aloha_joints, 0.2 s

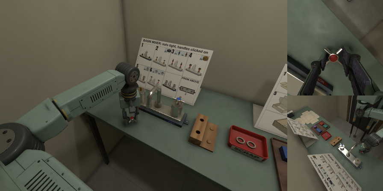R joints -98 97 84 110 81 93 125, 566 318 27, 0 0 -100, -69 73 0, 36. Torso joints 583. Base. Head 31 40. Camera 229 44 523, 66 40 -64, 52 -86 0
[-1.719, 1.698, 1.472, 1.919, 1.418, 1.624, 2.174, 0.30, 0.583, 0.000, 0.000, 0.000, 0.544, 0.691]

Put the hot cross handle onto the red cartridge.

[-1.715, 1.720, 1.441, 1.904, 1.387, 1.647, 2.178, 0.18, 0.583, 0.000, 0.000, 0.000, 0.543, 0.691]
